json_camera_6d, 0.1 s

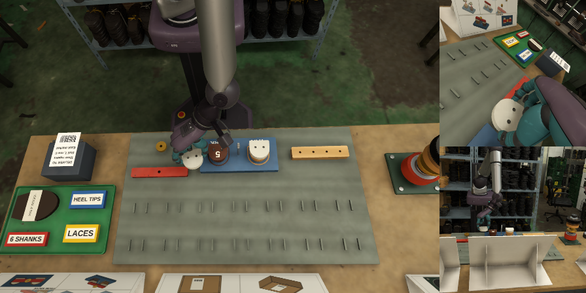R -80 31 728, 9 52 85, -95 29 -8, 35, tips 15 11 124, 16 78 125, 6 45 63, -10 42 56, -22 42 51. Base. Camera 1634, -7 -39 -92
{"arm": {"position": [-0.080, 0.031, 0.728], "rotation": [0.288, 0.805, -0.519, -0.954, 0.291, -0.079], "gripper": 0.035, "thumb": [0.015, 0.011, 0.124], "index": [0.016, 0.078, 0.125], "middle": [0.006, 0.045, 0.063], "ring": [-0.010, 0.042, 0.056], "little": [-0.022, 0.042, 0.051]}, "base": [0.000, 0.000, 0.000]}

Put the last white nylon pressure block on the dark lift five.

{"arm": {"position": [-0.041, -0.020, 0.730], "rotation": [0.179, 0.836, -0.519, -0.981, 0.193, -0.028], "gripper": 0.020, "thumb": [0.017, 0.040, 0.119], "index": [0.018, 0.052, 0.119], "middle": [0.006, 0.045, 0.063], "ring": [-0.011, 0.043, 0.055], "little": [-0.022, 0.042, 0.051]}, "base": [0.000, 0.000, 0.000]}
